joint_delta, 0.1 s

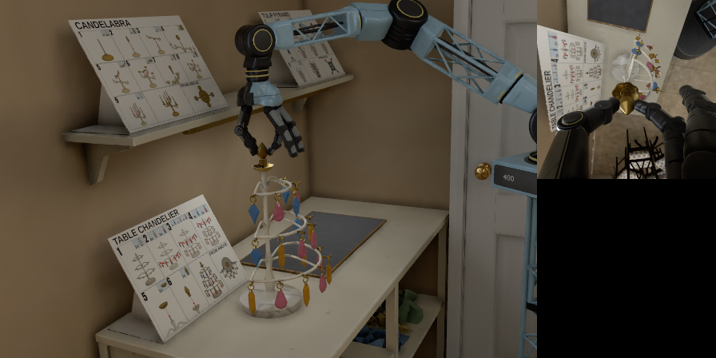R joints 58 55 66 69 -48 85 -129, 772 -356 453, -1 1 -100, -64 77 1, 21, tips 0 -23 176, 30 95 177, 0 22 178, -30 97 176. Torso joints 653. Base. Camera 1506 1060 788, -45 -85 -26, -88 48 -5

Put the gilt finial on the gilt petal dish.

R501501499504500497501485t500511496i500500500m500483494r500500500 B500500500
